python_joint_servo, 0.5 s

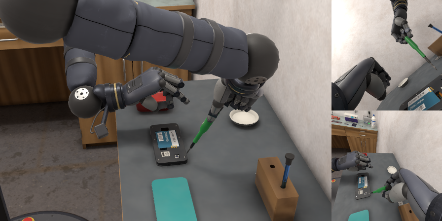R joints 69 35 -94 60 127 -60 -54, 553 -170 1019, -36 10 -93, 38 93 -5, 2, tips 15 36 125, 16 62 125, 7 45 63, -10 43 56, -21 40 52. L joints 21 -2 -84 60 -76 -89 106, 490 -36 961, 83 26 -49, -51 2 -86, 0, tips 21 -44 81, 17 -48 124, 6 -44 74, -10 -40 66, -23 -38 60. Torso joints 921. Base. Camera 509 -868 1489, -6 83 -56, 100 7 -1
right.servo_j([1.205, 0.618, -1.639, 1.042, 2.210, -1.043, -0.943])
right.gripper.move(0.002)
right.move_thumb(0.015, 0.036, 0.125)
right.move_index(0.016, 0.062, 0.125)
right.move_middle(0.007, 0.045, 0.063)
right.move_ring(-0.010, 0.043, 0.056)
right.move_little(-0.021, 0.040, 0.052)
left.servo_j([0.360, -0.036, -1.465, 1.044, -1.328, -1.546, 1.851])
left.gripper.move(0.000)
left.move_thumb(0.021, -0.044, 0.081)
left.move_index(0.017, -0.048, 0.124)
left.move_middle(0.006, -0.044, 0.074)
left.move_ring(-0.010, -0.040, 0.066)
left.move_little(-0.023, -0.038, 0.060)
torso.move(0.921)
base.move(0.000, 0.000, 0.000)

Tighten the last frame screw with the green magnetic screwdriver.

right.servo_j([1.225, 0.760, -1.650, 1.405, 2.029, -0.874, -1.027])
right.gripper.move(0.000)
right.move_thumb(0.016, 0.045, 0.121)
right.move_index(0.017, 0.052, 0.122)
right.move_ring(-0.010, 0.042, 0.056)
right.move_little(-0.020, 0.040, 0.052)
left.move_index(0.017, -0.048, 0.125)
left.move_middle(0.006, -0.044, 0.075)
